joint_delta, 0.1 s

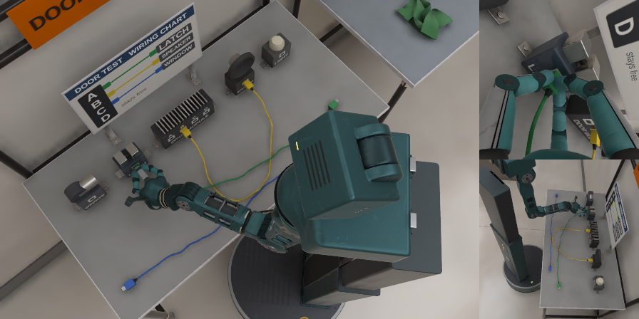R joints 18 0 88 24 -37 52, 544 -186 65, 67 -65 -36, -47 -75 47, 8, tips 0 -17 151, 0 0 148, -17 10 150. Torso joints 811. Base. Camera 169 225 1445, 5 -33 -94, -99 -11 -1

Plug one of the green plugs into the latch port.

R501499501501500498510t500525485i476486476m531482478 B500500500
